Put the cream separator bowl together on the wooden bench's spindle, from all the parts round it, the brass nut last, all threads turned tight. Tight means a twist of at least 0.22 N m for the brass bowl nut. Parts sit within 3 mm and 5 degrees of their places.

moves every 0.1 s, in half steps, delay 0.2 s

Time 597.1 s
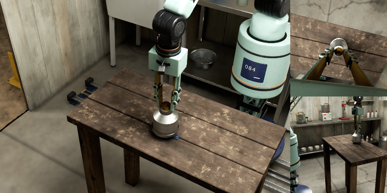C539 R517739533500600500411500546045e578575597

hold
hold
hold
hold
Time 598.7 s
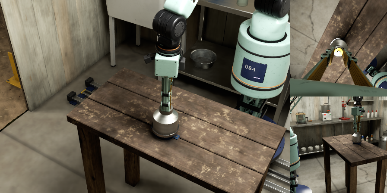C539 R517739534500600500532500595036e578575597

R500500500500580500500
R500500500500580500500
R500500500500580500500
R500500500500580500500
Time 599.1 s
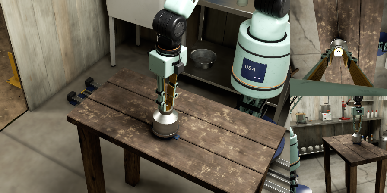C539 R517739534500600500580500560036e578575597

R500500500500564500500
R500500500500534500500
hold
hold
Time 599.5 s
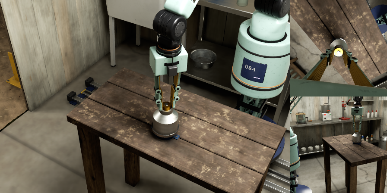C539 R517739533500600500598500521038e578575597

R500500500500500500512
hold
hold
hold
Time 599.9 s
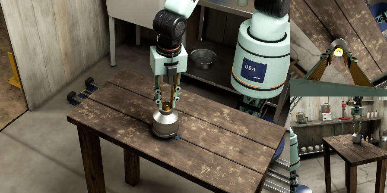C539 R517739534500600500598500520049e578575597

R500498500500500500530
R500480500
R502458500
R505426503
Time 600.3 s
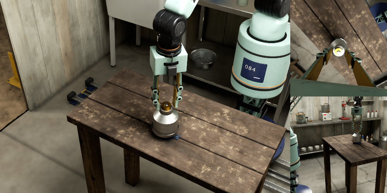C539 R517738533500600500598500520072e579575598

R508404509
R518398521
R527406528
R527430528
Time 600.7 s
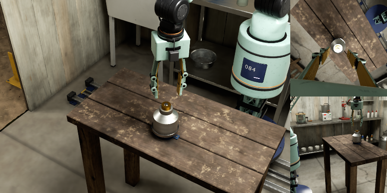C539 R519719536499600499598501520080e587566606

R520452523
R512476512
R507488505
R502496502
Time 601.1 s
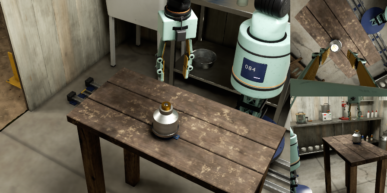C539 R524707540499600499598501520080e594559613

hold
hold
hold
hold
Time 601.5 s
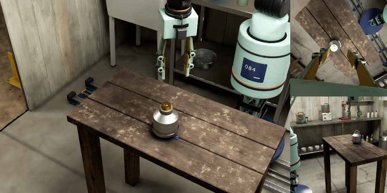C539 R524706541500600500598500520080e594559613

hold
hold
hold
hold
